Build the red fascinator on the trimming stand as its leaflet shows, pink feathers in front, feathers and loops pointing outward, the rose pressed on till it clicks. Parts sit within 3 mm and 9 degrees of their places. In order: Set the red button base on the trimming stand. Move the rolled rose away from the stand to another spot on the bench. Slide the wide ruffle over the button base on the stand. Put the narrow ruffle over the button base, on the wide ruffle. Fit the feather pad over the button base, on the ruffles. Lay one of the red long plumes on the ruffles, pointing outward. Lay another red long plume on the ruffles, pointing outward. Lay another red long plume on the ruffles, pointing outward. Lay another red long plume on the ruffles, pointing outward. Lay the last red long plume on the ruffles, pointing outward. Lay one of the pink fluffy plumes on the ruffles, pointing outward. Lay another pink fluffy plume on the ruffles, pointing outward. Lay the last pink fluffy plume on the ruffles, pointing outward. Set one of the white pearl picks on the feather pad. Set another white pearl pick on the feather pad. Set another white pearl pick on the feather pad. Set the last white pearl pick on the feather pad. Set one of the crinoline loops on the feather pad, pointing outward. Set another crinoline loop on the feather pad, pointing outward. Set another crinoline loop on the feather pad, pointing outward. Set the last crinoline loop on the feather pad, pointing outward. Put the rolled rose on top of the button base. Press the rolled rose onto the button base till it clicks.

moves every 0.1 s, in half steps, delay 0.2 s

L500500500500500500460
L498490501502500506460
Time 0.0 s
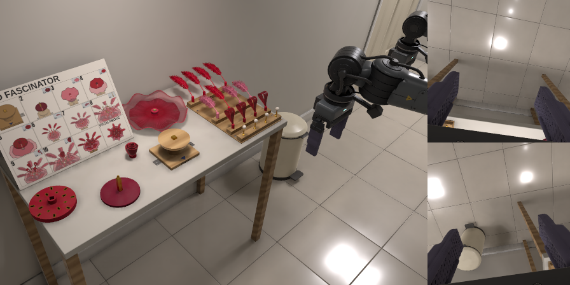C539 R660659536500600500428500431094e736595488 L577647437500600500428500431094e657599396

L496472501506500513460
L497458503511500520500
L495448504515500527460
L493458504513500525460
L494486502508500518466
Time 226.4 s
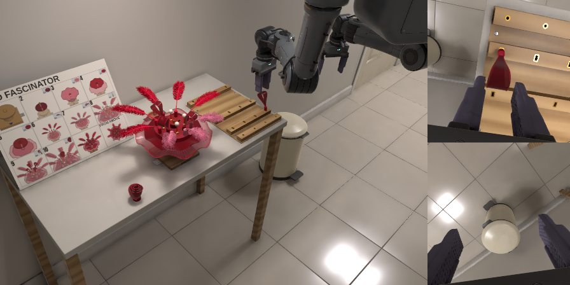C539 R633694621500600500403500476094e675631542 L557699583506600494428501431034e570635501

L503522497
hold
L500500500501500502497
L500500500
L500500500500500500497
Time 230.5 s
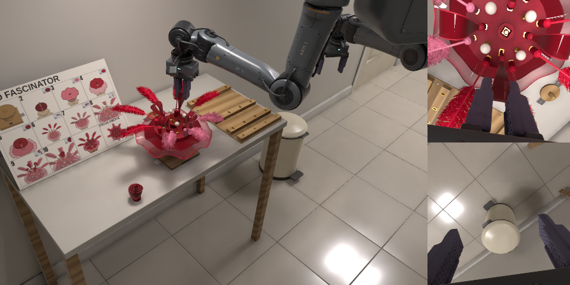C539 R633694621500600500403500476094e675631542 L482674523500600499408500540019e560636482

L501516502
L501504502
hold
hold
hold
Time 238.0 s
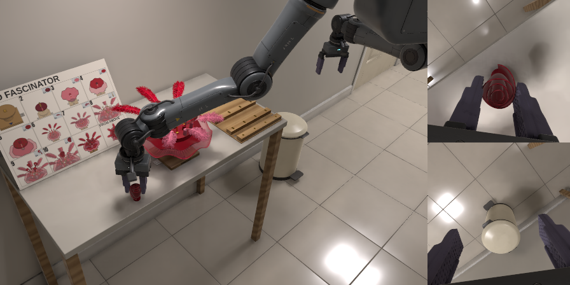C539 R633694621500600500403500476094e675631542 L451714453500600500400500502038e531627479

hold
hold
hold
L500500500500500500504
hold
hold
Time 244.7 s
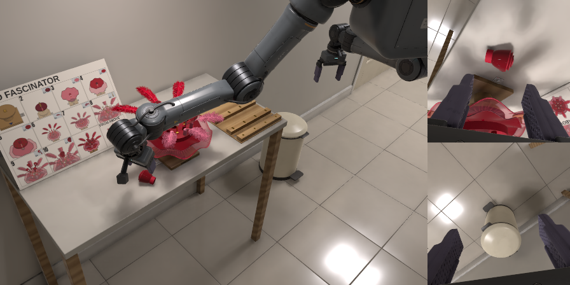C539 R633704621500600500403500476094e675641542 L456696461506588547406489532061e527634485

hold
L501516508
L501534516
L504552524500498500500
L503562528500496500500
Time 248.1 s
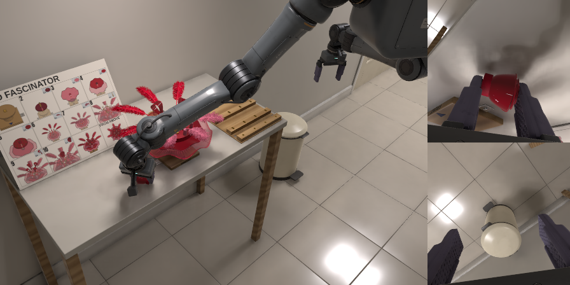C539 R633704622500600500403500476094e675640542 L454717468506590543401500512041e524632484

L473496450474420473500
L480500466473420477500e466468492
L489502478475420481500e470472504
L492502488476418485500
L492502488477418487500
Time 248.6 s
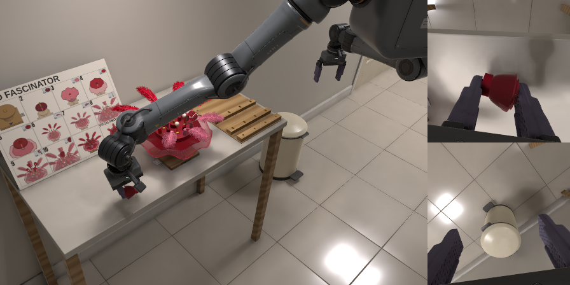C539 R633704621500600500403500476094e675640542 L447715452505597525422519441041e513623477

L492504490475418489500
L492502488475416494500
L492504490476416497500
L492504490477418499500
L492504490480426503500
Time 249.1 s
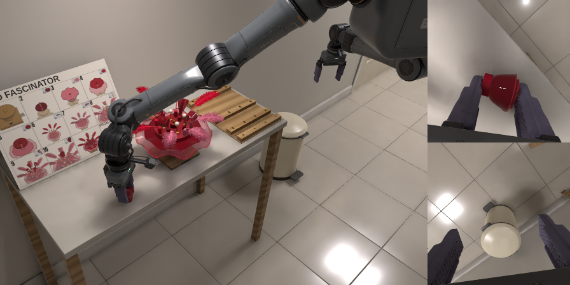C539 R633704621500600500403500476094e675640542 L444716448504600503499503400041e507617479

L492504490482438504500
L494514496489460504500
L497522497494482502500
L501518497498494501500
hold
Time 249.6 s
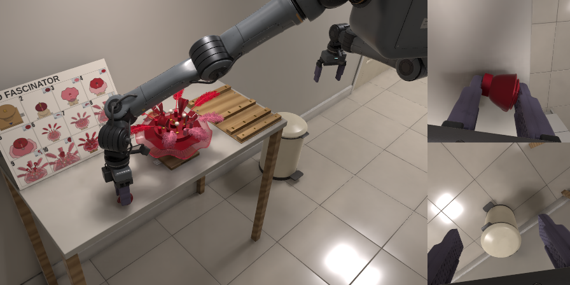C539 R633704621500600500403500476094e675640542 L443718446504599490550489414041e503612477

hold
L501500502
hold
hold
hold
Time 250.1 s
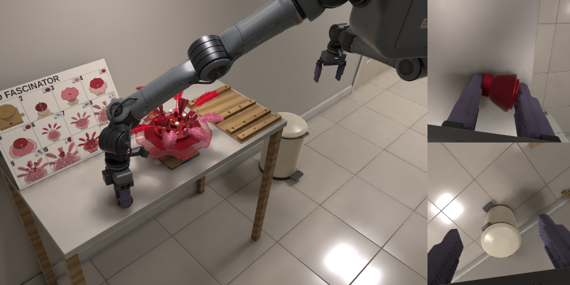C539 R633704621500600500403500476094e675640542 L443720446504599489553489416041e503611475

L500500500500500500521
hold
hold
hold
hold
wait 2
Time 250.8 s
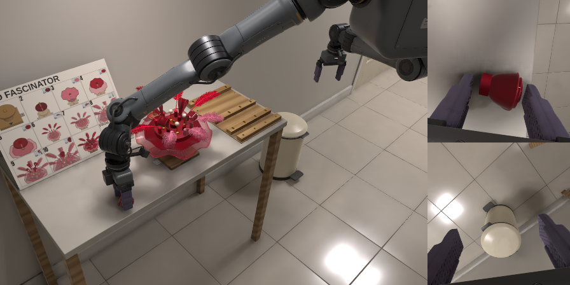C539 R633704621500600500403500476094e675640542 L443720446504599489553489416062e503611475

hold
L498484501e504508518
L499468503e509518535
L498458507503496501500e511518540
L502458506505488503496
L504472499511470507500
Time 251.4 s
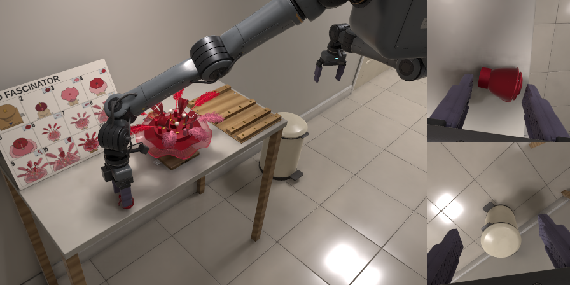C539 R633704621500600500403500476094e675640542 L443715447503599489553489416062e504613479

L506490492516452511500
L508500487525436513500
L508504487531426511500
L508502487534422508500
L508502487535424505500e509510478
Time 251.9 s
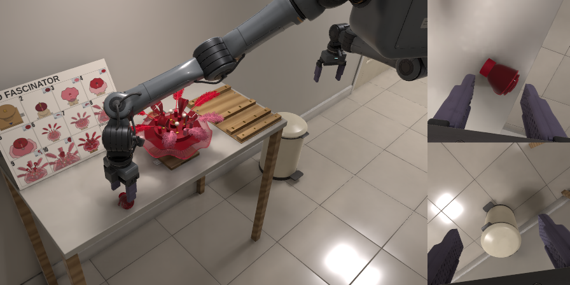C539 R633704622500600500403500476094e675640542 L444711445495600506583507445058e506616484

L508502487538426500500e519520475
L513504487540426495500e520518470
L508500487542430492500e516514467
L506498487541436491500e515512468
L507500489533452491500e513508475
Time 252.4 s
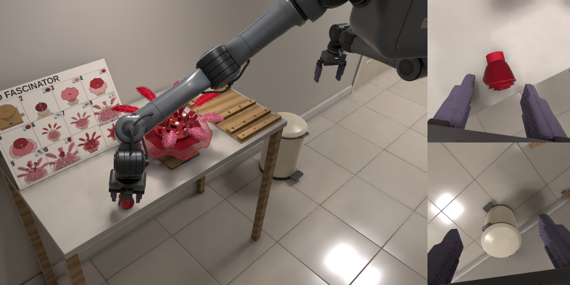C539 R633704621500600500403500476094e675640542 L446711442481593532597514519058e509618477

L506500494523468492500e509504482
L504500499511484496500e503502491
L500500500
hold
L498500501500500500500
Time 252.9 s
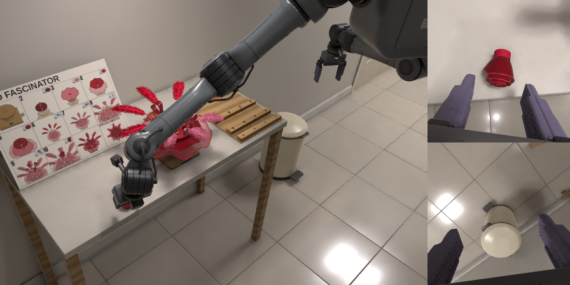C539 R633704621500600500403500476094e675640542 L448711440473585545586500551058e511620471

hold
hold
L499512504e505506503
L497524511500498500500e509510503
L495530516e508508499
L491530516e506506494
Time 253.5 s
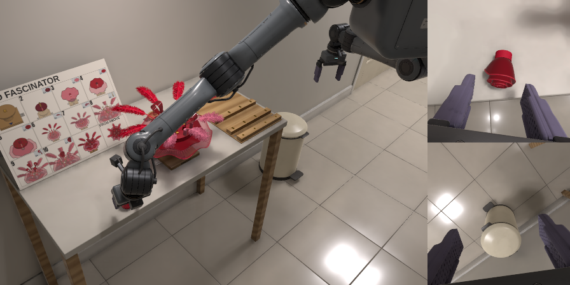C539 R633704621500600500403500476094e675640542 L447712440473585545586500551058e511620471

L491528511e508504491
L495522510e505504490
L496512508e503502495
hold
hold
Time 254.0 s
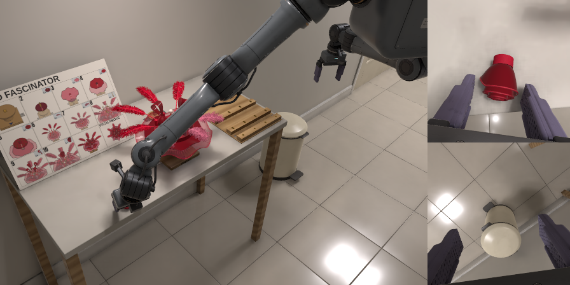C539 R633704621500600500403500476094e675640542 L446720444473585545586500552058e513622469

hold
L502500499500500500479
hold
L500500500
hold
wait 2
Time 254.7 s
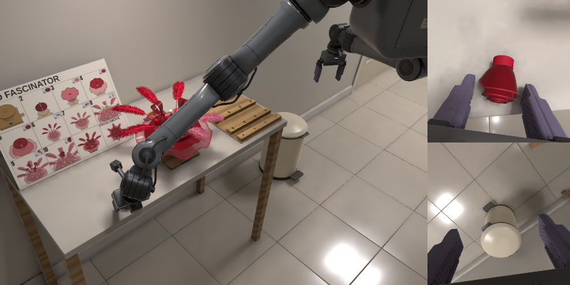C539 R633704621500600500403500476094e675640542 L445720444473585545585500552055e514622469

L500500500500500500492
hold
hold
hold
hold
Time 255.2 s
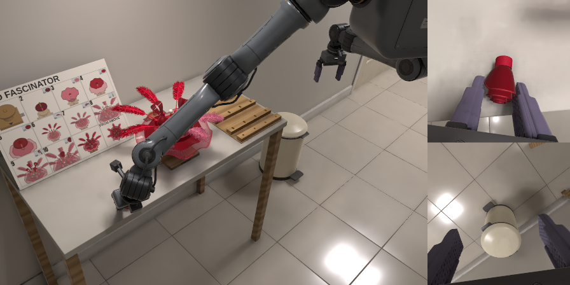C539 R633704621500600500403500476094e675640542 L445720444473585545585500552036e514622469

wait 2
L500488500499504503500
L497476499496510508500e510516537
L492478501486528521500e517522545
L491488503477546537500
L485492501469558546500
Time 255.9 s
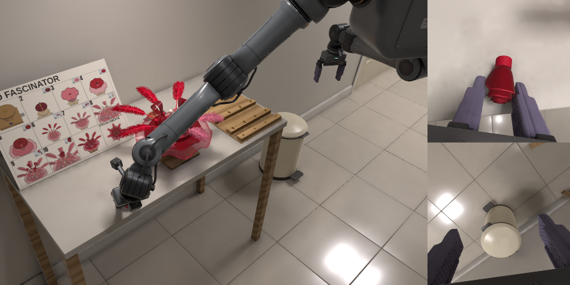C539 R633704621500600500403500476094e675640542 L445717444472585544587503549035e514624473

L484492501464566550500
L485490501460568551500
L486492503458568550500
L489494504455566549500
L489494506453566547500
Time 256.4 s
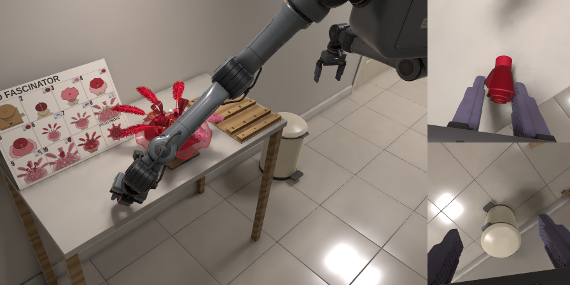C539 R633704621500600500403500476094e675640542 L441714444458583537584551482035e521630484

L492494509450564546500
L495492510447564545500
L498494513445564544500
L498496513442560542500
L500496513442558540500e555528488
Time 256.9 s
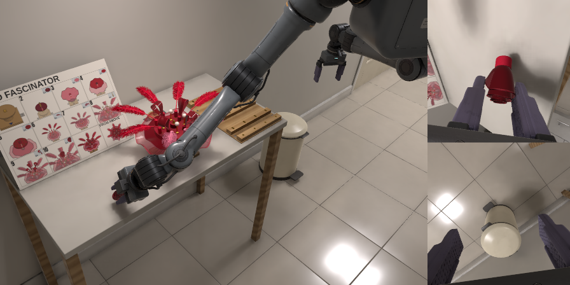C539 R633704621500600500403500476094e675640542 L439712446445578530533553422035e528634487

L501494515444554535500e558526479
L501496510454542528500
L501498508471528520500
L499498504485514511500
hold
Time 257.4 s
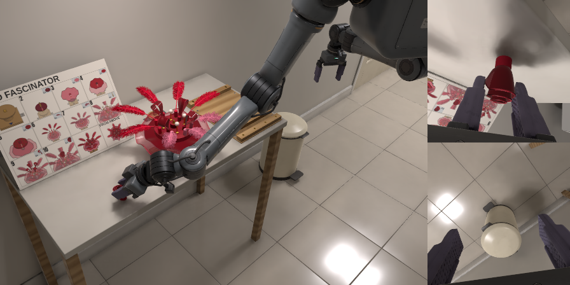C539 R633704621500600500403500476094e675640542 L439711450433571522474506404035e542641485

hold
L500508500
L500514500
L500514500501500502500
L500512500
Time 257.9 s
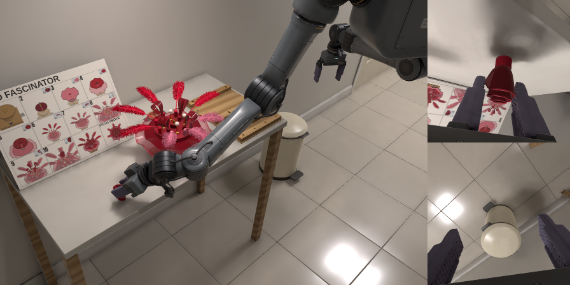C539 R633704621500600500403500476094e675640542 L439712450431569522468498405035e543642484

L502510499
hold
hold
L500500500500500500523
hold
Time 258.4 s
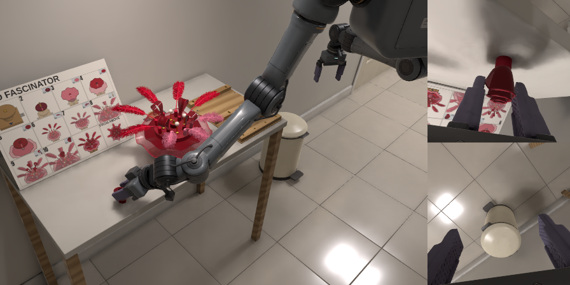C539 R633704621500600500403500476094e675640542 L439714450430568522468498405035e543641482

hold
hold
hold
hold
hold
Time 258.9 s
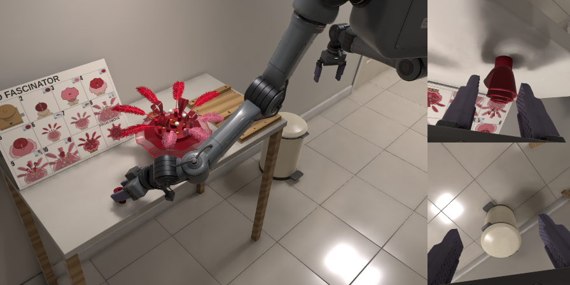C539 R633704621500600500403500476094e675640542 L439714450430568522468498405058e543641482

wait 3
L502500499495510491504
L502500499489520480500
L499498498484534470500
L502498499478548459500
L503498497468556456500
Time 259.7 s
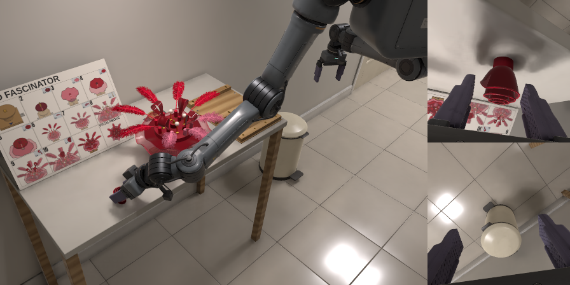C539 R633704622500600500403500476094e675640542 L439715451444578527454497411062e540640476

L503500497462560456500
L506502498457560459500
L505502496457556466500
L505504496466544475500
L503502497475530483500
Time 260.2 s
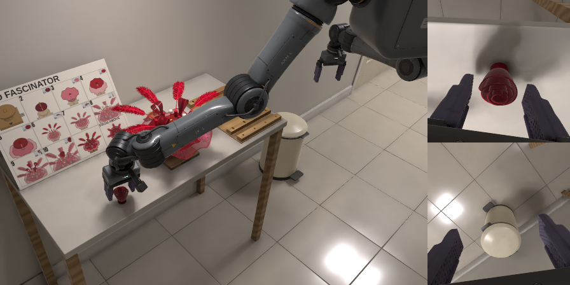C539 R633704621500600500403500476094e675640542 L440715450488598514416497446062e528631463

L502500499487516492500
hold
hold
hold
L500500500502500499476
